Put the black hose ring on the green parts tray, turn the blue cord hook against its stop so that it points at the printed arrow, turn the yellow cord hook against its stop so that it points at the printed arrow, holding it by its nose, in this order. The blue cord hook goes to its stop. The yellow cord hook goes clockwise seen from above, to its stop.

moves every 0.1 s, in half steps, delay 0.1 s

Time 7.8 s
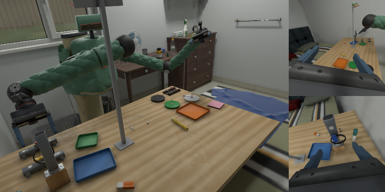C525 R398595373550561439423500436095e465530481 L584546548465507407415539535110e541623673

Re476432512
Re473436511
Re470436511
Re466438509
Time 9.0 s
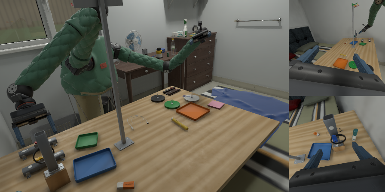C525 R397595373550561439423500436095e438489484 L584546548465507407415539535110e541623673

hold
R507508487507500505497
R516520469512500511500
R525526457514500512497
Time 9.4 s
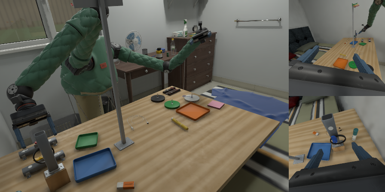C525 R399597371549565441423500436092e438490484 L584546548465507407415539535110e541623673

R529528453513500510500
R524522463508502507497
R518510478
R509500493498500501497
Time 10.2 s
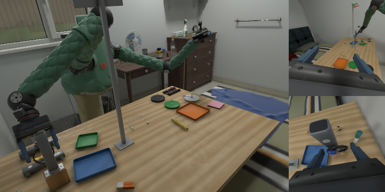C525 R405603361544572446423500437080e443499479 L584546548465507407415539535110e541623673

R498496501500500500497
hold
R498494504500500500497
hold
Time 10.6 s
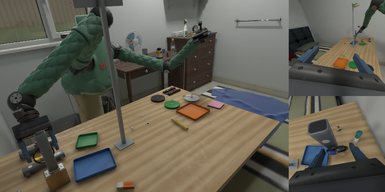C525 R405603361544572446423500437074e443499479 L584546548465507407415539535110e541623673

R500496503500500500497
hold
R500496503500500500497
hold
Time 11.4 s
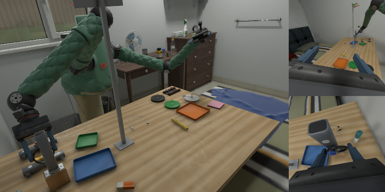C525 R405603361544572447423500437066e443499479 L584546548465507407415539535110e541623673

R500496503
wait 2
R502488509509500508500
R503480516521500517500
R501480517529500523500
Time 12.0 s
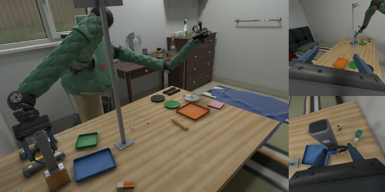C525 R406603362542575449423500437066e444499480 L584546548465507407415539535110e541623673

R494484515532500528500
R493484513534500529500e538546500
R488478517535500528500
R481466528532500528500
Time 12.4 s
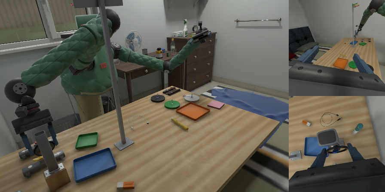C525 R405599365523593472423500437066e452506483 L584546548465507407415539535110e541623673

R474462544529498523500
R473476568517494512500e519504521
R474498590506488501500e517480537
R494518605498486494500e525474554
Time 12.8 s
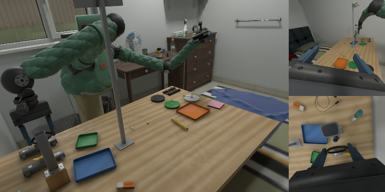C525 R400594374511599488424501435066e456508485 L584546548465507407415539535110e541623673

R517532607493486491500e531476565
R530542604493488491500e534484565
R536546599493488491500e533488563
R538552595493488491500e531492557
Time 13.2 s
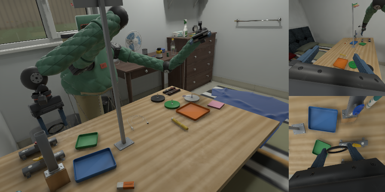C525 R403601397518597485431502428066e460500499 L584546548465507407415539535110e541623673

R537558594493488491500e528498552
R531556580491488492500e524504537
R526554561491488492500e519510521
R517546537494490492500e512514503
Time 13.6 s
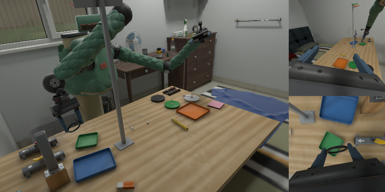C525 R412615418527594480439501421066e465497510 L584546548465507407415539535110e541623673

R507534518495494494500e507516492
R502516506498496497500e506512495
R500502503
hold
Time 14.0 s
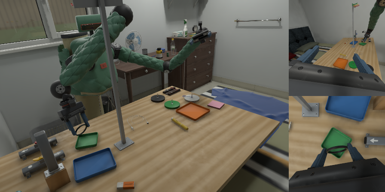C525 R414622421531593478442500418066e465498509 L584546548465507407415539535110e541623673

hold
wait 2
R497498500
R497500500
hold
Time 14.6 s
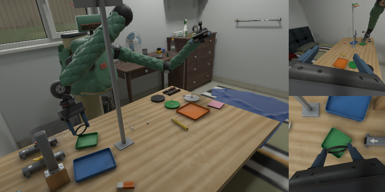C525 R414622421531593479442500418066e465498509 L584546548465507407415539535110e541623673

hold
hold
R500512503500500500496
R505528503500500500509
R510534500
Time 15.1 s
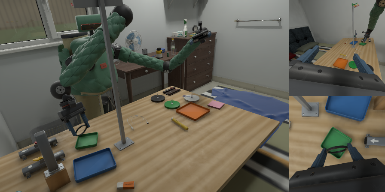C525 R414624421531593479443500418066e466500507 L584546548465507407415539535110e541623673

R515534496
R517530492
R517522489
R512520493
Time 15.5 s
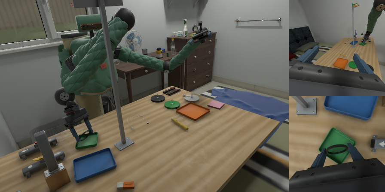C525 R417632420531593479443500418066e468505505 L584546548465507407415539535110e541623673

R505514496
R502508499
R500502500499502498510
R501498502500502500508
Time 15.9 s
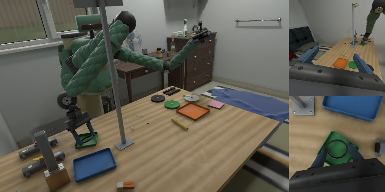C525 R419635418531593479442500418066e468507504 L584546548465507407415539535110e541623673

R500496503500500500500
hold
hold
hold
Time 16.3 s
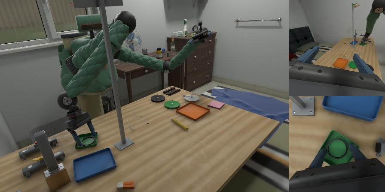C525 R419635418531593478442500419074e469507504 L584546548465507407415539535110e541623673

hold
R498498501
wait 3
R498474501
R497450500499500498500e498476522
R493420491492500493500e483454524
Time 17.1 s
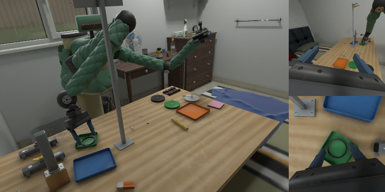C525 R419630418531592478442500419074e467504506 L584546548465507407415539535110e541623673

R484398477486500486496e468442518
R474394462480502478500e452440500
R463400445475502472500e437442479
R458414431472502471496e428452458
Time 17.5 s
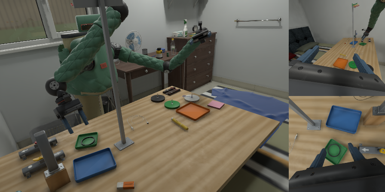C525 R414609410544583465441497419070e455489506 L584546548465507407415539535110e541623673

R452422421471502470500e419460444
R450432415469502468496
R449442410468502467500
R452452405464504462496
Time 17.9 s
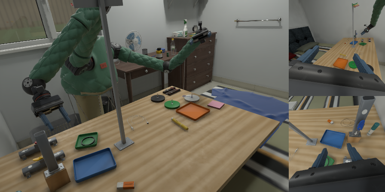C525 R405595394559563450439494421062e440482496 L584546548465507407415539535110e541623673

R461464403462504462500
R486484412463504463496
R510498426467502465500e429532424
R526504449480502478496e463528450
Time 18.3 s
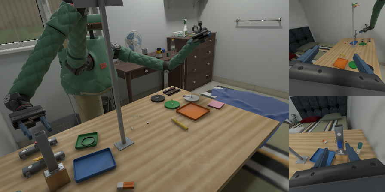C525 R400590371572526435435491425054e414484473 L584546548465507407415539535110e541623673

R531504468e497522477
R526502484497500500496
R518500491
R506498495500500500496
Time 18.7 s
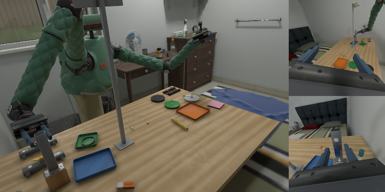C525 R405592366572521434434490425046e413486471 L585546548465507407415539535110e541623673

hold
R497498502500500500496
R500496503
R501496504500500500496
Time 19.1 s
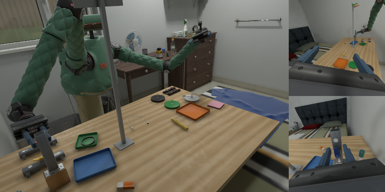C525 R405592365572521434434490425038e413486470 L584546548465507407415539535110e541623673

hold
R501494504
R501494504
hold
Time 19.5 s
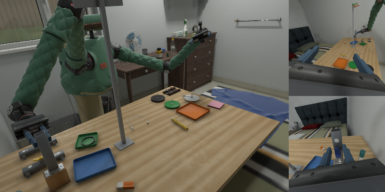C525 R406592365572521434434490425034e414486471 L584546548465507407415539535110e541623673

hold
R501496502500500500496
R506496501498498501500
hold
R501496502500500500496
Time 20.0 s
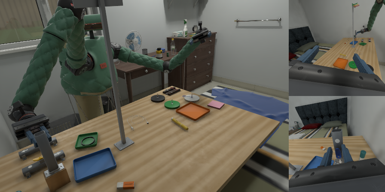C525 R407592365572521434435490425030e414486471 L584546548465507407415539535110e541623673

hold
R498496504499500498496
hold
R498496501500500500496
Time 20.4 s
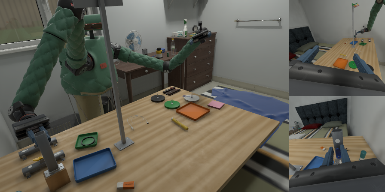C525 R406592365572520434435490425022e414486471 L584546548465507407415539535110e541623673

hold
R500496503500500500496
hold
R498496504500500500496
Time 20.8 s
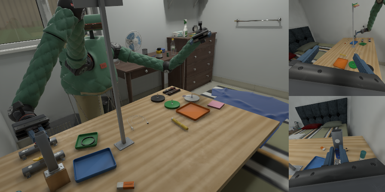C525 R407592365572521434435490425016e414486471 L584546548465507407415539535110e541623673

hold
R498496504497500502500
R502496506486496511500
R506498511476492522500
R510500512465488533500
R511502514456486541500
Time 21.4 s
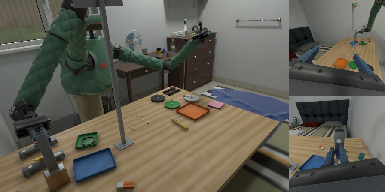C525 R408592366572520434439472425016e423491472 L584546548465507407415539535110e541623673

R513504513451486544500e581556505
R513506513454486545500
R512510511454484545500
R510512510451484544500
